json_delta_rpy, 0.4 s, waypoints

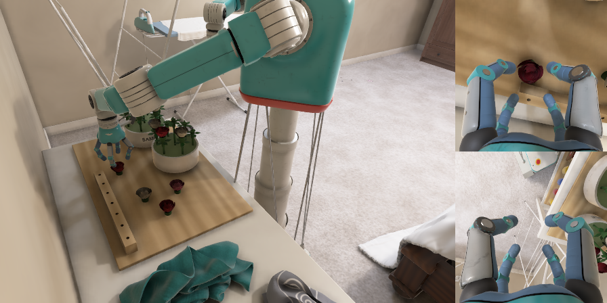R 303 -177 267, 0 0 -100, 93 36 0, 54, tips 0 -33 123, 34 0 123, 0 34 123, -33 0 123. L 520 229 86, 0 0 -100, -93 -36 0, 60, tips 0 37 123, 36 0 123, 0 -37 123, -37 0 123. Base. Camera -41 955 723, 19 -79 -58, -96 -26 4

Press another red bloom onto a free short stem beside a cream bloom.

{"right": {"position": {"x": 0.1, "y": 0.1, "z": -0.1}, "thumb": {"thumb_x": 0.0, "thumb_y": 0.8, "thumb_z": -0.6}, "index": {"index_x": 0.1, "index_y": 0.0, "index_z": -0.1}, "middle": {"middle_x": 0.0, "middle_y": -0.2, "middle_z": 0.0}, "ring": {"ring_x": 0.1, "ring_y": 0.0, "ring_z": 0.1}}, "left": {"position": {"x": 0.8, "y": -1.0, "z": -7.2}, "rotation": {"roll": 0.0, "pitch": -0.1, "yaw": 0.0}, "thumb": {"thumb_x": 0.0, "thumb_y": 0.1, "thumb_z": 0.0}, "index": {"index_x": -0.1, "index_y": 0.0, "index_z": -0.1}, "middle": {"middle_x": 0.0, "middle_y": -0.1, "middle_z": -0.1}, "ring": {"ring_x": -0.1, "ring_y": 0.0, "ring_z": -0.1}}}
